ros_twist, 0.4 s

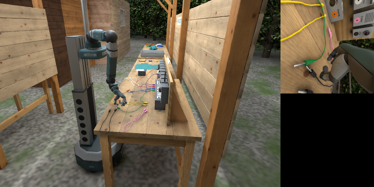R 349 -342 882, -10 -56 -82, 98 -19 1, 12, tips 17 28 106, 17 67 107, 7 43 74. Base. Camera 621 -1512 1509, -8 92 -39, 100 9 1

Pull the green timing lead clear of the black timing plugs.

twist: {linear: {x: -0.045, y: 0.061, z: -0.028}, angular: {x: -0.10, y: 0.02, z: 0.11}}
gripper: {position: 0.010}
thumb: {thumb_x: 0.000, thumb_y: 0.000, thumb_z: 0.000}
index: {index_x: 0.000, index_y: -0.003, index_z: 0.000}
middle: {middle_x: 0.000, middle_y: 0.000, middle_z: 0.000}
cmd_vel: {linear: {x: 0.000, y: 0.000}, angular: {z: 0.000}}
